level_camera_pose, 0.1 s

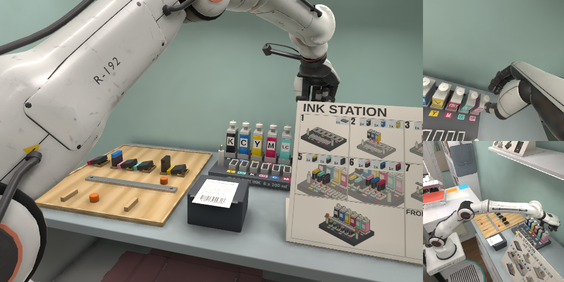R 294 165 845, 2 100 8, 54 -8 84, 36, tips 21 37 177, 34 95 178, 9 93 178, -14 59 85, -32 59 76. Base. Camera 347, 1 28 96, 100 -2 0
R573541461502600508554492584036t500500500i500500500m500500500r500500500l500500500 B500500500

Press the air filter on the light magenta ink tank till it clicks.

R573540460505599514541485590038t500500499i500501499m500502500r500497505l502496505
